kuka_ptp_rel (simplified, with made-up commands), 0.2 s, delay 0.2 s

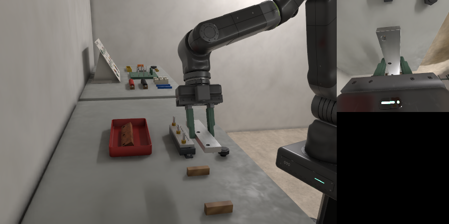R joints 4 35 71 26 70 -85, 614 -5 128, 12 41 -90, -95 30 1, 38. Torso joints 346. Base. Camera 987 510 391, -45 -84 -31, -88 47 2

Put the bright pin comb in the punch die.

PTP_REL {A1 5.20, A2 0.15, A3 -0.14, A4 -0.12, A5 2.22, A6 -4.67}
GRIP(0.0)
